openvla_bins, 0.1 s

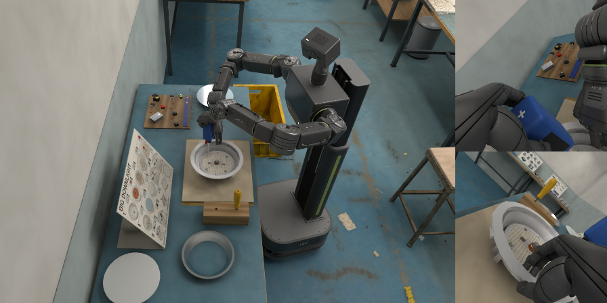R -45 -53 1862, -5 78 63, 3 63 -78, 14, tips 15 28 104, 21 54 106, 6 54 105, -9 36 47, -18 35 43. L -86 -109 1702, -2 62 78, 88 39 -29, 36, tips 14 -14 104, 21 -62 105, 6 -62 105, -9 -36 47, -18 -35 42. Base. Camera 1410, 5 -68 -74

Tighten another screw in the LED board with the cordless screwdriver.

128 128 128 128 128 128 0 128 128 128 128 128 128 128 128 128 128 128 128 128 128 128 128 129 129 128 128 128 66 128 128 128 128 128 128 128 128 128 128 128 128 128 128 128 128 128 128
